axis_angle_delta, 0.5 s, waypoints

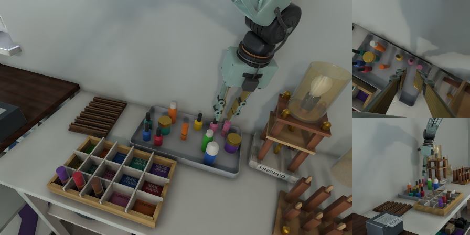R 1050 5 141, 8 15 -98, 83 -56 -2, 35. Base. Camera 556 -288 589, 50 55 -67, 79 -61 9

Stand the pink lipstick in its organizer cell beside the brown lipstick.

position: 4.1 -0.3 -1.5; rotation: 0.25 -0.67 0.70 3.5
base: 0.0 0.0 0.0
